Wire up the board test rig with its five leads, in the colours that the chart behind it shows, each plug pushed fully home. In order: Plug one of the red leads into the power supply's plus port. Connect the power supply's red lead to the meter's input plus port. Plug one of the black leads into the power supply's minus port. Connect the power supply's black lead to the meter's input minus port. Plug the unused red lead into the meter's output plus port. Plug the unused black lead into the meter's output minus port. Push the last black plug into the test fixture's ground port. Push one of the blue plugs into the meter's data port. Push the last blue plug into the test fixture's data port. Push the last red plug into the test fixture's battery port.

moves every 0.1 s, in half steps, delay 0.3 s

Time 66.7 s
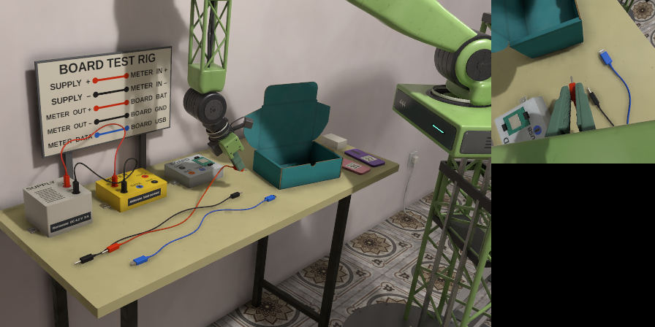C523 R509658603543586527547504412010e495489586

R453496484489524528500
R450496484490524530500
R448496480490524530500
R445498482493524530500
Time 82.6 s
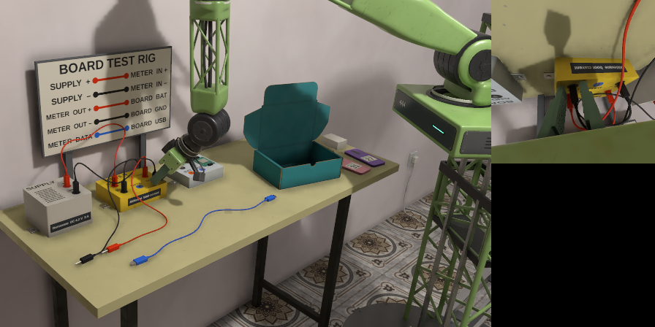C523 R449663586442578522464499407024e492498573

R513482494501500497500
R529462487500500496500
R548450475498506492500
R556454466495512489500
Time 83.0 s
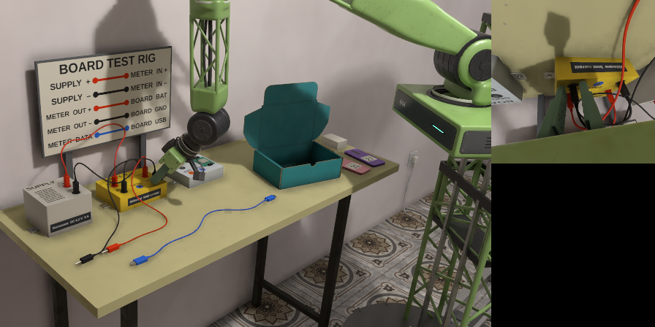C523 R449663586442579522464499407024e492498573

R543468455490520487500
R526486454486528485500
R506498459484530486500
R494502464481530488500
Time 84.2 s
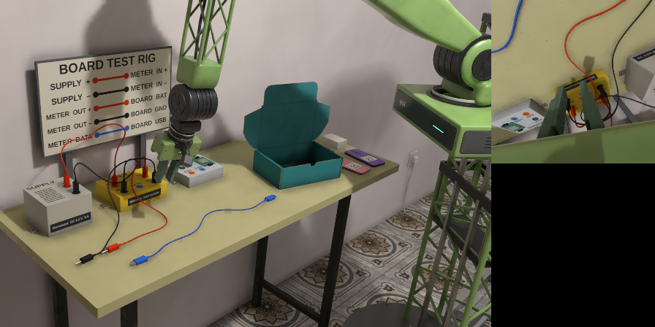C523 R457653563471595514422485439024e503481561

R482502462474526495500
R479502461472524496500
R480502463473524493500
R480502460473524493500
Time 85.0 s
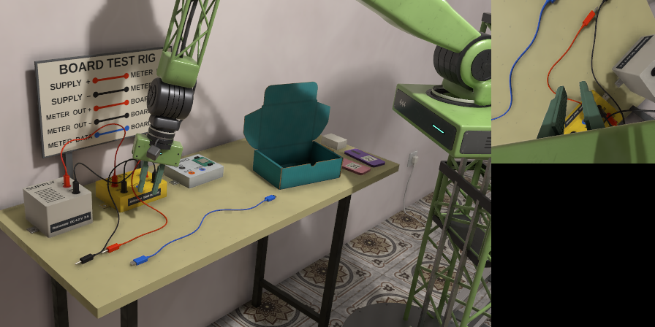C523 R449655545480596482404477484024e500485565

R479500461470522497500
R479500461470522497500
R479500461471524499500
R480500460471524499500
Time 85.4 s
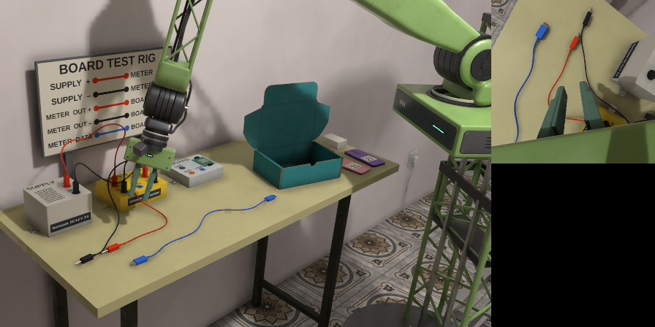C523 R445655537478592468402478505024e499487566

R480500460471522499500
R479502461471522499500
R480502460472524501500
R480504460471524502500
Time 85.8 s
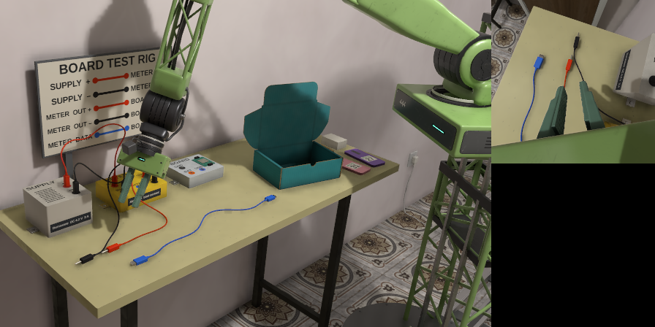C523 R440655528471582451405484528024e496493566

R478504460472524503500
R476508461472524503500
R476514456473524505500
R473522456474524507500
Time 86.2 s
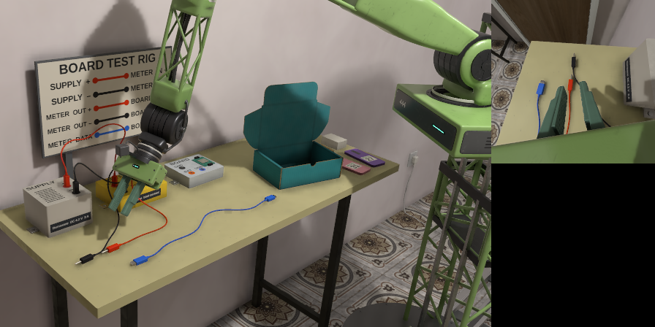C523 R435655519461571441413492548024e493500564

R472536458480518505500
R475544463487512506500
R486530478493506504500
R496510493
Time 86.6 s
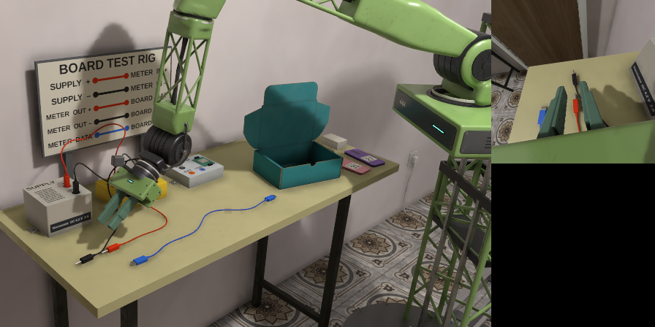C523 R430661509449558436422499562024e490512557

hold
hold
R490514487500498500500
R482526478
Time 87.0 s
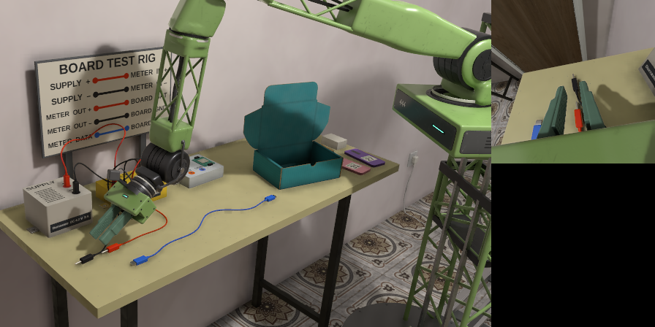C523 R428664507446555436424500565024e489517555

R480530475
R483526480500498500500
R486520485
R491522489500500500477
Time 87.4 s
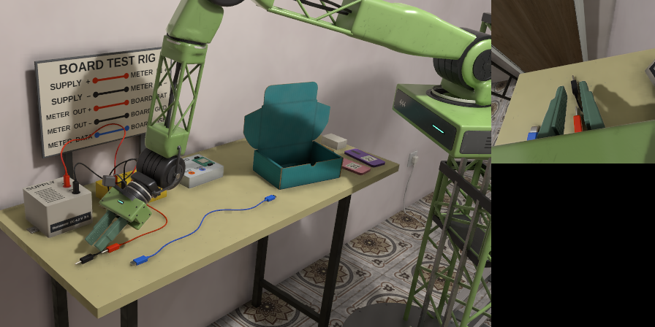C523 R425668504447555436423500564024e489521553

R496514493
hold
R500500500
hold
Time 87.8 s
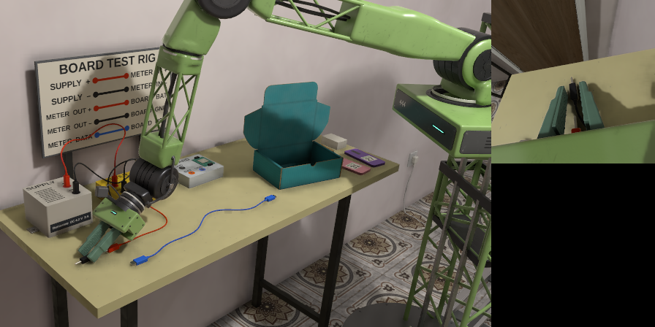C523 R423673501447555435422500563019e488527551

hold
hold
hold
hold
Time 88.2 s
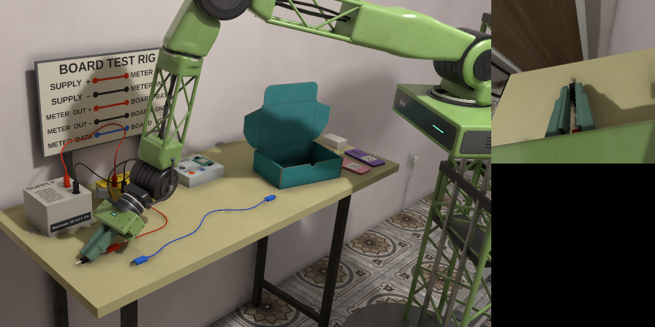C523 R423673500447555435423500563010e488528551

R502474503503496501500
R505448511507492500500
R512434523516484500500
R515442533523478500500
R518452541526474500500
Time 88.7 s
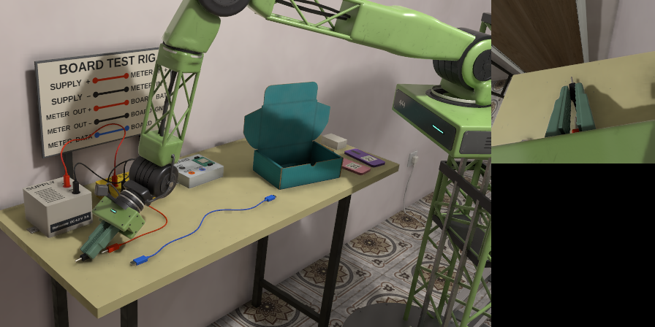C523 R423669501448555435421499562010e488526551

R521462541528474499500
R519472542529474501500
R519476542530474503500
R520482544530476503500
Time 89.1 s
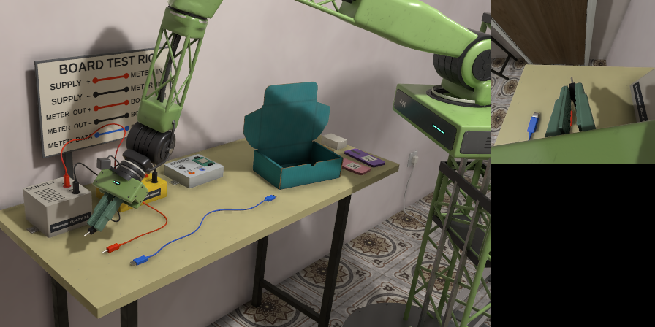C523 R426657509458566438412489547010e491509557

R521484546532476502500
R522488548532476502500
R520488549530476503500
R521490550531476505500
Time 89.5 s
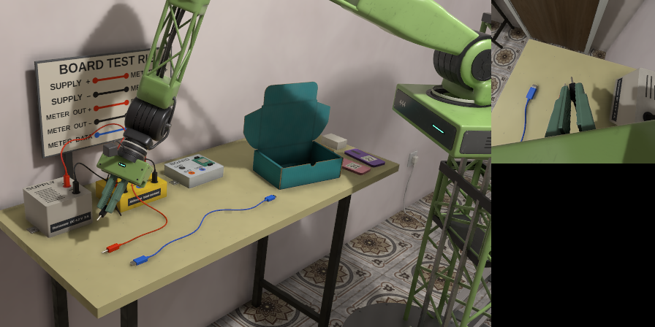C523 R431653518468578447406479526010e495498561

R522492552531478505500
R523494554531478505500
R523496556531478505500
R524496558531476505500
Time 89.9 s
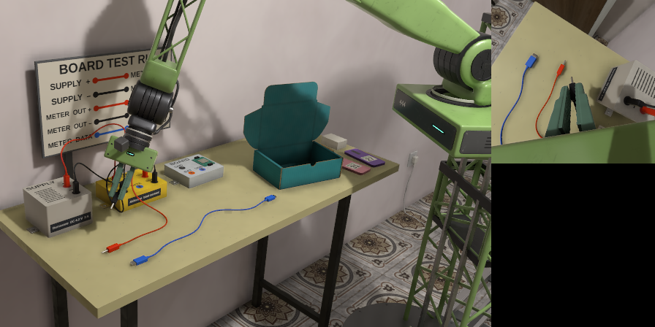C523 R436650530474589463404472500010e499488564

R527498559531476505500
R526500562531476505500
R527500563530476503500
R527500563531476505500
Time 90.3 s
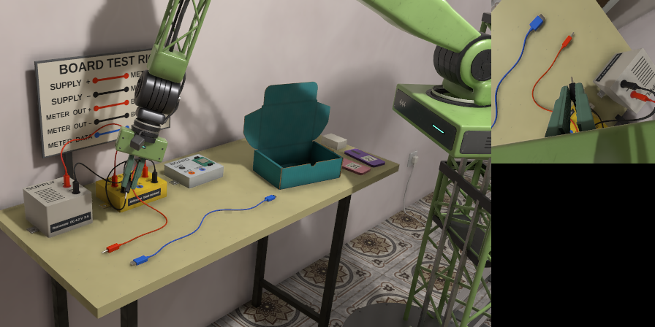C523 R441649543475595480407471476010e501483566

R528500565529476506500
R529502567529476506500
R530502568528476504500
R530502568526474505500
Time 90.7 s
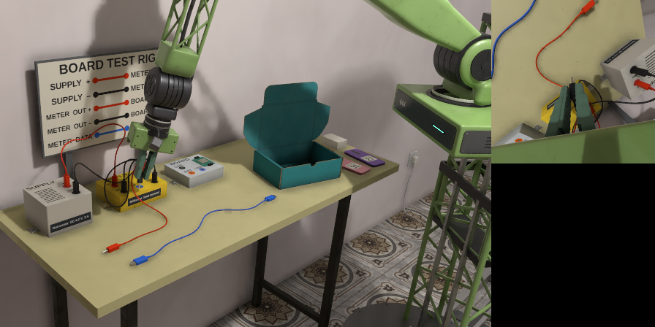C523 R446648557474596496415475453010e503479568

R531500570526472505500
R531498570526472508500
R531498575526472508500
R532498579523470507500
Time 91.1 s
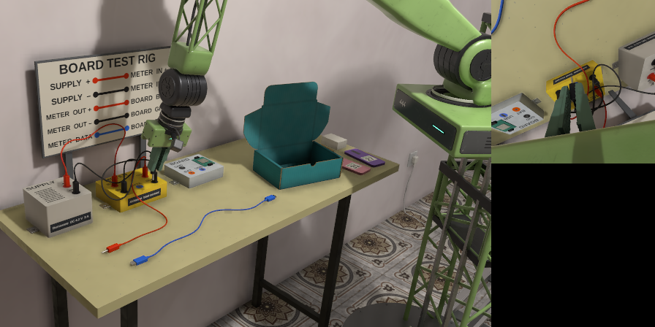C523 R452649570470595509426483435010e503478570

R532498583520470506500
R536494590519470507500
R537494595518470510500
R533500600513470511500
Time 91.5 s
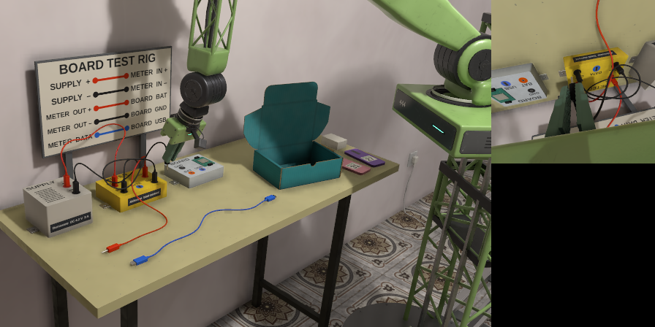C523 R459648587462591518444492418010e503477577

R525512595511472510500
R508534575506478510500
R493554546502484508500
R487556524502490503500
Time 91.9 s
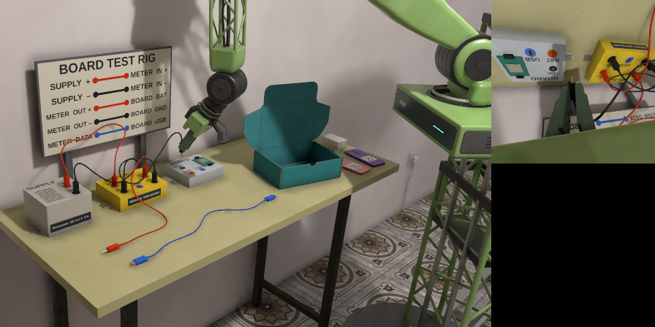C523 R466648608451585518464499407010e501477594

R493544511
R499524503
R498510501
hold
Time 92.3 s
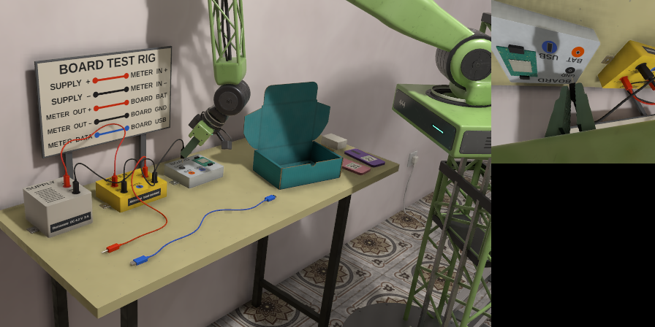C523 R465658617446583514475500403010e495489608

hold
hold
R499502498
R499504498
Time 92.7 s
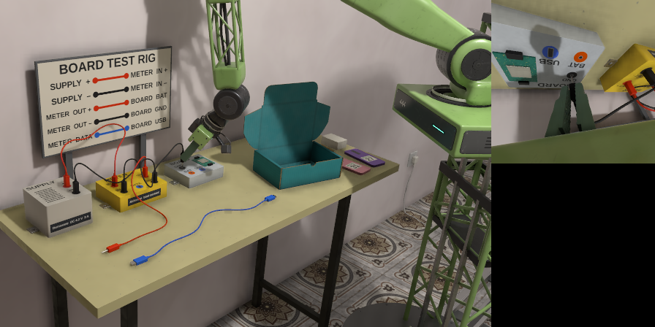C523 R465660618446583514475500403010e494492609

R500506500501500502500
R500506500
R500506500
R500506500
R500506500
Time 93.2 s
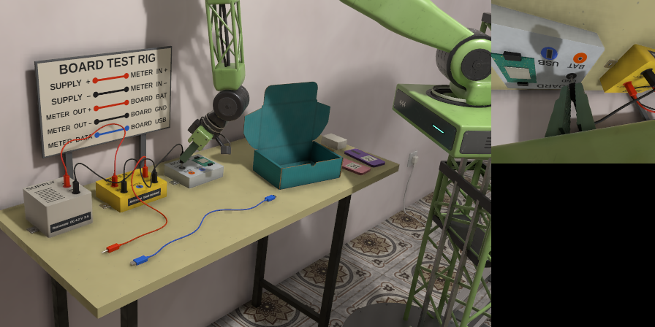C523 R465661618445582515475500403010e493493609

hold
hold
R500508500
R500514500
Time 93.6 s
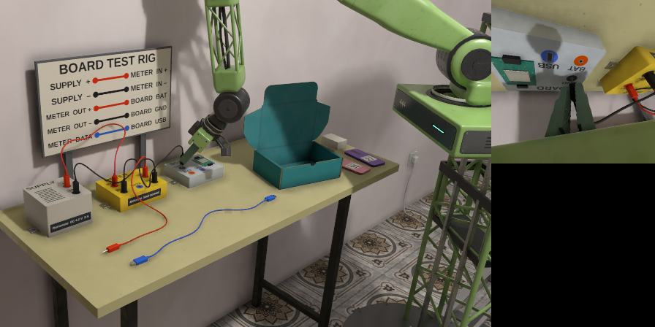C523 R465662617445582515475500403010e492494609

R500516500
R500516500
R500516500
R500520500
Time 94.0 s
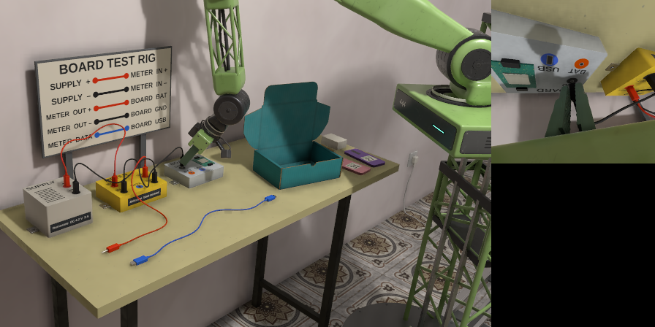C523 R465663617445582515475500403010e492496609

R500522500
R500522500
hold
hold
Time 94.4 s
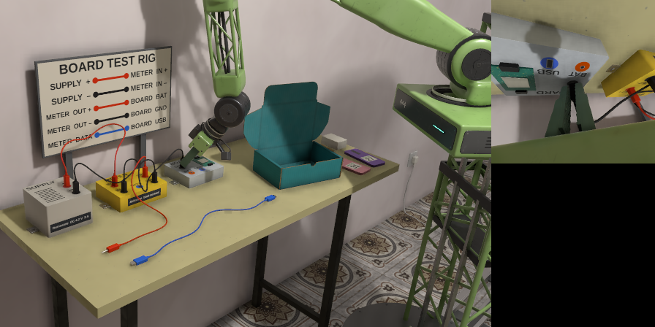C523 R465665617444582515475501403010e491498609

R500512500
R500506500498500497513
hold
R500504500
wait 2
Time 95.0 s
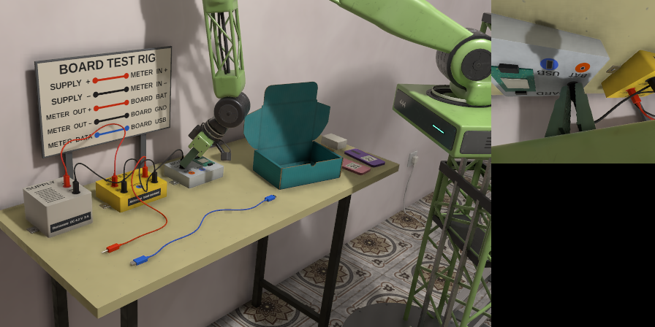C523 R465665617445582515475500403011e491498609

hold
R512482497
R530462491500498496500
R546448479498494492500
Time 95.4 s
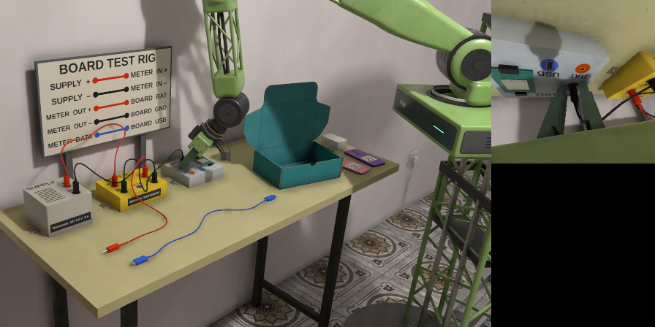C523 R465665617445582514475500403024e491498609

R558450469496492486500
R560466464494488475500
R556484461493484469503
R548498468492482467500
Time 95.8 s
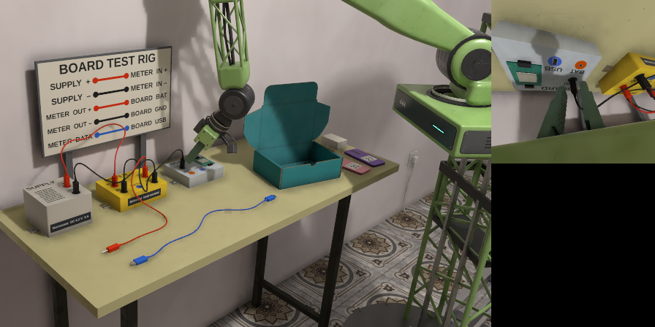C523 R472657614448585512477500403024e496486607

R543502474494482466500
R542504477496482467500
R541506475498480466500
R539504476499480468500
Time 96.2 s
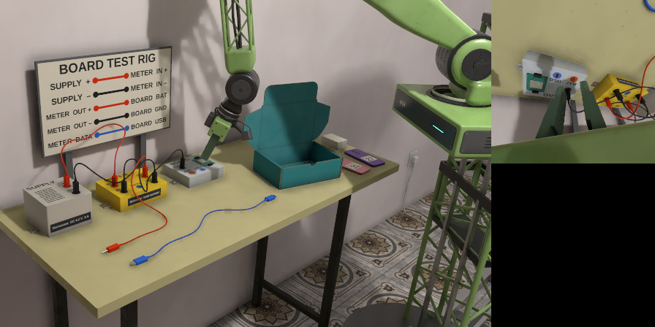C523 R483654607464593504487499401027e500479605

R540504478502480468500
R542504477502480468500
R539504476505478469500
R540502480506478471500
